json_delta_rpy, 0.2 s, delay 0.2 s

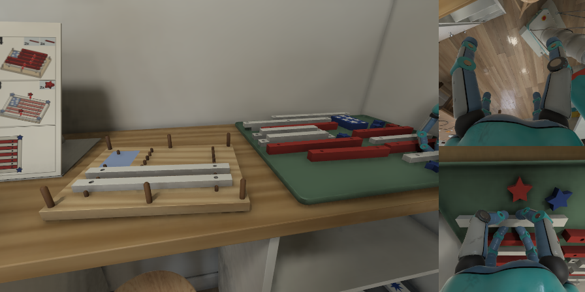R 156 -666 18, 0 -1 -100, 96 30 0, 21, tips 0 -17 122, 17 0 122, 0 18 123, -18 0 122. L 332 248 203, 0 0 -100, 0 -100 0, 126, tips 0 73 123, 73 0 123, 0 -73 123, -73 0 123. Base. Head -38 24. Camera 149 -57 202, 72 -56 -41, -62 -79 0

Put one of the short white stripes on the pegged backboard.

{"right": {"position": {"x": 0.5, "y": -0.1, "z": 8.8}, "grip": 0.05}}
